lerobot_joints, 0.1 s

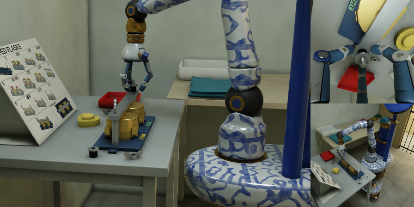R joints 30 5 5 107 0 67 -23, 413 -160 118, 4 0 -100, 100 -4 4, 40, tips 0 -28 147, 24 14 146, -24 14 147. Torso joints 361. Base. Camera 222 1305 420, 8 -97 -24, -100 -8 2
{"j1.pos": 29.8, "j2.pos": 4.8, "j3.pos": 5.2, "j4.pos": 106.6, "j5.pos": 0.4, "j6.pos": 66.6, "j7.pos": -22.8, "grip.pos": 28, "thumb_x.pos": 0.0, "thumb_y.pos": -28.1, "thumb_z.pos": 147.2, "index_x.pos": 24.2, "index_y.pos": 13.9, "index_z.pos": 146.4, "middle_x.pos": -23.9, "middle_y.pos": 13.8, "middle_z.pos": 146.8, "t1.pos": 360.8, "forward.pos": 0.0, "left.pos": 0.0, "turn_left.pos": 0.0}

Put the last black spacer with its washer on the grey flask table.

{"j1.pos": 29.9, "j2.pos": 5.0, "j3.pos": 5.1, "j4.pos": 106.4, "j5.pos": 0.4, "j6.pos": 66.6, "j7.pos": -22.9, "grip.pos": 23, "thumb_x.pos": 0.0, "thumb_y.pos": -22.1, "thumb_z.pos": 146.1, "index_x.pos": 20.2, "index_y.pos": 10.9, "index_z.pos": 146.4, "middle_x.pos": -18.9, "middle_y.pos": 10.8, "middle_z.pos": 146.8, "t1.pos": 360.8, "forward.pos": 0.1, "left.pos": 0.0, "turn_left.pos": 0.0}
